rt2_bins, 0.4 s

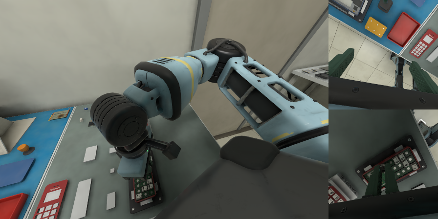R 343 -78 61, -8 -10 -99, -78 62 0, 8. L 417 365 213, 0 0 -100, 0 -100 0, 110. Base. Head -35 43. Camera 215 -47 403, 60 -42 -68, -57 -82 0

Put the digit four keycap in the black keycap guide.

0 121 149 126 128 128 178 242 128 128 128 128 128 128 0 128 128 128 128 128
